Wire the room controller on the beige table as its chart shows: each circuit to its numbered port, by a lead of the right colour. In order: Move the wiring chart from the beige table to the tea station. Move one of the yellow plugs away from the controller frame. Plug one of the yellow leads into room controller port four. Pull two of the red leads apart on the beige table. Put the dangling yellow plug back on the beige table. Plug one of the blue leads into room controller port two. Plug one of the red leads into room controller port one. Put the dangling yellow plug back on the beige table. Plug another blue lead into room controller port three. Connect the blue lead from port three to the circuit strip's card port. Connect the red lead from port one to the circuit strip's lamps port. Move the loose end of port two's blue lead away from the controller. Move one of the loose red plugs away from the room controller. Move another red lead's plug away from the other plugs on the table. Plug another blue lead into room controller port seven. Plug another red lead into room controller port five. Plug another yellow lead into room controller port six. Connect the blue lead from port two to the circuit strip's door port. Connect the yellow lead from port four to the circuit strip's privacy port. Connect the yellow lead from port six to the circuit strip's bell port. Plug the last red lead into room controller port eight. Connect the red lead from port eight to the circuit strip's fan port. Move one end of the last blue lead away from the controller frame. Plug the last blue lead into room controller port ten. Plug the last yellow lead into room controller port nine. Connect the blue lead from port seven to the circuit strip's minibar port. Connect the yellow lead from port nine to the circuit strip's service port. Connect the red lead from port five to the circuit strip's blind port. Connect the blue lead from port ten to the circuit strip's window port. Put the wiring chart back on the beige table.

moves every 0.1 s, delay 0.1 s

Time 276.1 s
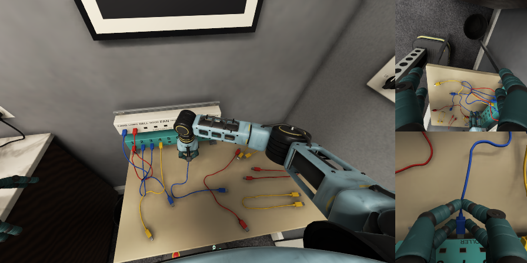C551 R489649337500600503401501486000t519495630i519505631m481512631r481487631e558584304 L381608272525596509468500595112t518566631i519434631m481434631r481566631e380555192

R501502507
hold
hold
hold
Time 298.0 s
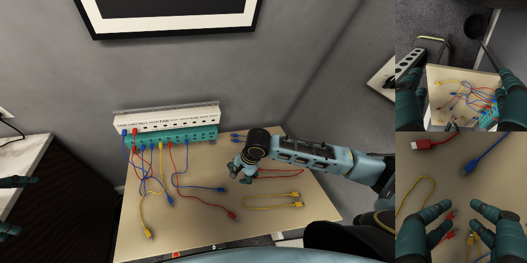C551 R548645308499600500437499578027t519478631i519521631m481522631r481478631e615575273 L381608272525596509468500595112t518566631i519434631m481434631r481566631e379555192

R565504483500525499500
R565503484500524500500
R565504484499524500500
R565503484499524500500
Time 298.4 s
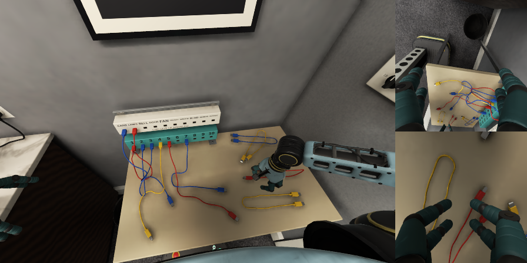C551 R570647303499600500462499593027t519478631i519521631m481522631r481478631e623556260 L381608272525596509468500595112t518566631i519434631m481434631r481566631e379555192

R564504484500524500500
R560507485500522500500
R553511488500520500500e500477483
R537516491500514499500
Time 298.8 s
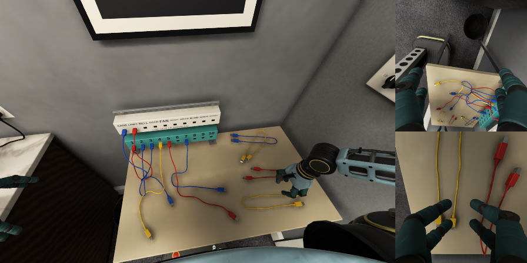C551 R591649298499600500489500599027t519478631i519521631m481522631r481478631e624543252 L381608273525596509468500595112t518566631i519434631m481434631r481566631e379555192

R521518495
R508515497
hold
R500503499500500500500
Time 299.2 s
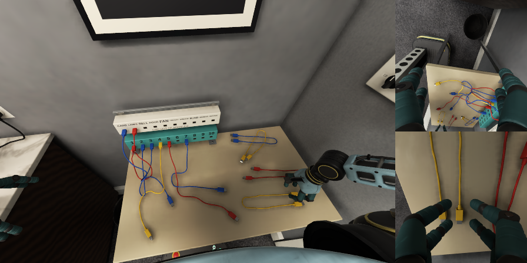C551 R596655297499600500495500600027t519478631i519521631m481522631r481478631e624544252 L381608272525596509468500595112t518566631i519434631m481434631r481566631e379555192

hold
hold
R501507500500501500500
R502515500500502500500
R502521500499503500500
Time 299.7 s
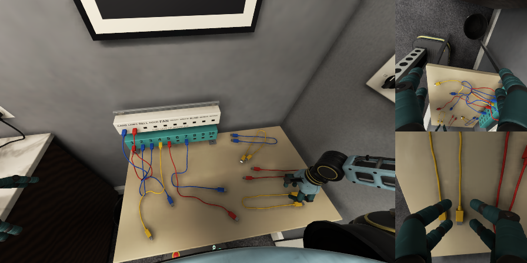C551 R596656297499600500496500600027t519478631i519521631m481522631r481478631e625546253 L381608272525596509468500595112t518566631i519434631m481434631r481566631e379555192

R502522499
R500518499
R500514499
R500508499
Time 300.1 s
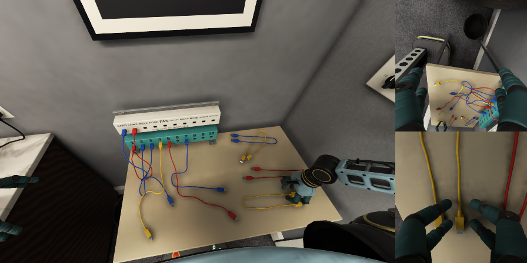C551 R597663297499600499498501600027t519478631i519521631m481522631r481478631e624551255 L381608272525596509468500595112t518566631i519434631m481434631r481566631e379555192

hold
hold
hold
Rt500505500i500495500m500494500r500504501
